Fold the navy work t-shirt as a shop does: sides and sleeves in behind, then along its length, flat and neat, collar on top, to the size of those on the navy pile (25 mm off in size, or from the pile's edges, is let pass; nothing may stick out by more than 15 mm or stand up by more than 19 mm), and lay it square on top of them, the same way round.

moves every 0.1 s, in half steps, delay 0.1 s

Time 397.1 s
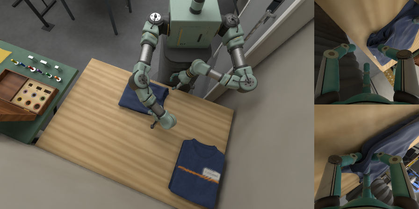C570 R514747320468581548466442574019t500480643i514508642m486508642e493665339 L552733368451587492470475408061t500539647i533481647m467481647e642674341

Rt500505499i496497499m504497499
Ri496497499m504497499
Rt500504499i496497499
Rt500504499m504498499
Rt500505499i496497499m503498499
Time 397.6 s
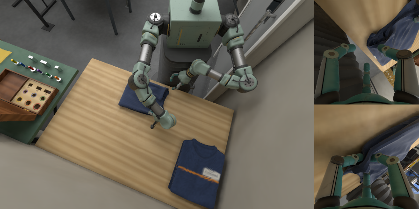C570 R515747320468582548465443575010t500484644i510507642m491507642e492665339 L552733368451587492470475408061t500539647i533481647m467481647e642674341

Rm504497499
Rt500505499i496497499
Rt500505499i495497498m504496499
Rt500506498i495496498
Rt500507498m505496498
Ri495496497
Rm505496497
Rt500508497i494495497m505495497
hold
Rm506495497
hold
Ri494494496
R501494503i493494496
R501486503t500508496
R501476503
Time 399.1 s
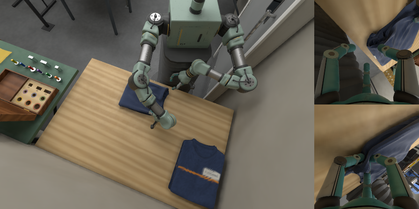C570 R515746320468582548465443575008t500486645i508507643m492507643e492664339 L552733368451587492470475408061t500539647i533481647m467481647e642674341

R501466503
R504458501
R504452501t500508497
R504452501
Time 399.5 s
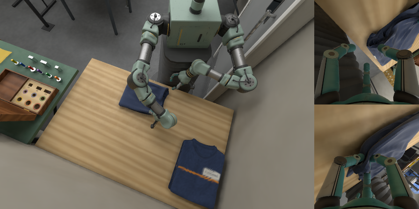C570 R515739319468582548465443575007t500486645i508507644m492507643e492660339 L552733368451587492470475408061t500539647i533481647m467481647e642674341

R503458503m507494496
R503468503t500509496
R501478503
R501488503
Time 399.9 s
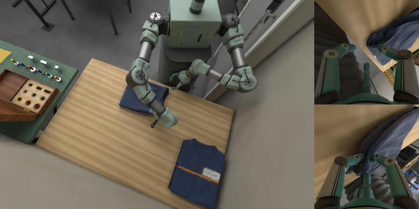C570 R515735319469582548465443575007t500486645i509507644m492507644e491656339 L552733368451587492470475408061t500539647i533481647m467481647e642674341

hold
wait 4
R501492503
R503486503
R504474506501500498500
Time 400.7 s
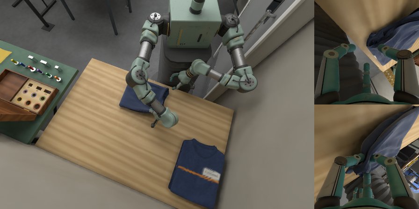C570 R515733319468582548465443575007t500486645i509507644m492507644e491655339 L552733368451587492470475408061t500539647i533481647m467481647e642674341

R506464508501500496500
R507454509504502495500
R509448510
R509448510503502497500
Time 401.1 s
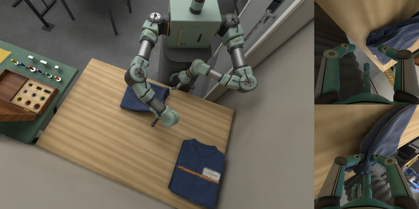C570 R517727320471582549464443574007t500486645i509507644m492507644e490651339 L552733368451587492470475408061t500539647i533481647m467481647e642674341

R509452512503502497500
R506462508
R504474508
R502484505501500498500
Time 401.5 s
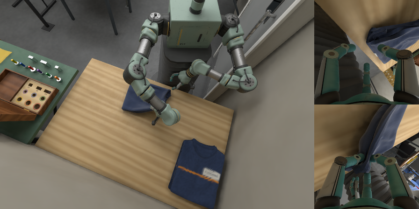C570 R518721322472582550464443574007t500486645i509507644m492507644e489647340 L552733368451587492470475408061t500539647i533481647m467481647e642674341

hold
hold
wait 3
L503498499500502500500t500501500i501499500m499499500
L506498496497506501500t500502500i502498500m498498500
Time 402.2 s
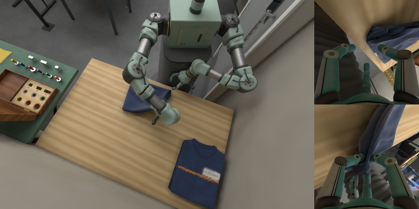C570 R518720322473582550464443574007t500486645i509507644m492507644e488646340 L552733368451587492470475408061t500539647i533481647m467481647e643674341

L513496488495510502500
L517496483492514504500t500503500i503498500m497498500
L522498474490518505500t500503500
L521498471488522504500t500503500i503499500m497499500e547478510
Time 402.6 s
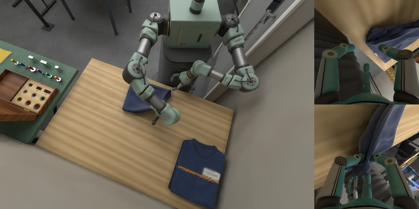C570 R518720322473582550464443574007t500486645i509507644m492507644e488646340 L554733366449586493465472411066t500541647i536479647m465479647e648672342

L521500469488524504500t500503500i503499500m497498500e545476511
L517498470488524504500t500503500i503498500m497498500e537470509
L512498472487524506500t500504500i503498500m496498500
L507498475487524506500i503498500
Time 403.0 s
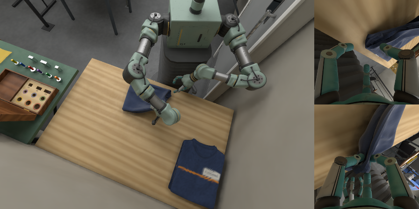C570 R518720322473582550464443574007t500486645i509507644m492507644e488646340 L557733360445584494453464419074t500545647i539477647m461477647e654668344

L501498479487524506500t500504500i503498500m497498500
L498500480488524504500t500503500i503498500m497498500
L495506483488522504500t500503500i503498500m497498500
L493514483488520504500t500503500i504498500m497498500
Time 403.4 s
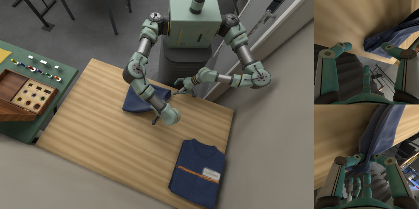C570 R518720322473582550464443574007t500486645i509507644m492507644e488646340 L557733356442582496445458428081t500549647i542476647m458476647e656665344

L491520482488520504500t500503500m497498500
L489526482490520505500t500504500i503498500m497498500
L489526483490518505500
L488526485492516504500i502499500m498499500
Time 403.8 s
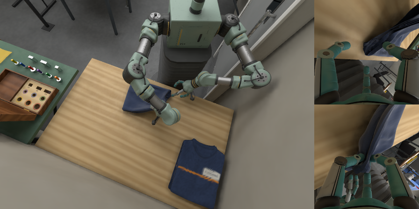C570 R518720322473582550464443574007t500486645i509507644m492506644e488646340 L555737353440580498438452438089t500553647i545474647m455474647e656667344

L491520490493512502500
L493514495496508501500
L496506499497504501500
hold
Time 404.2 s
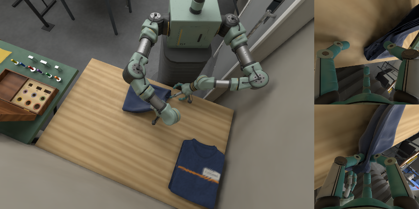C570 R518720322473582550464443574007t500486645i509507644m492506644e488646340 L554741351439579499435449444091t500554647i546473647m454473647e654668344

hold
L501498503
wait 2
R499494504
R494490506496500499500
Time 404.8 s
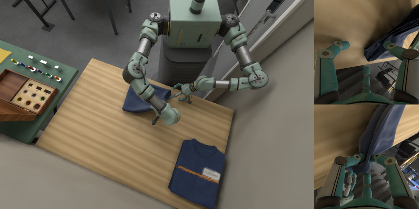C570 R518720322473582550464443574007t500486645i509507644m492506644e488646340 L554741351438579499435448444091t500554647i546473647m454473647e654668344

R486482510495502496500
R476474513492502493500
R469466515491502490500
R464462517489500488500
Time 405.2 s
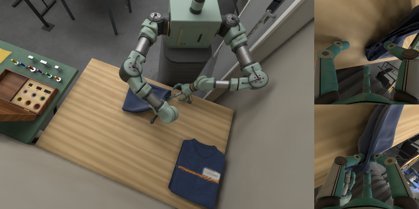C570 R514716323476585547462448576007t500486645i509507644m492506644e482644343 L554741351438579499435448444091t500554647i546473647m454473647e654668344

R464462517489502490500
R467466516491502490500
R477474511494502494500
R484482509498500495500
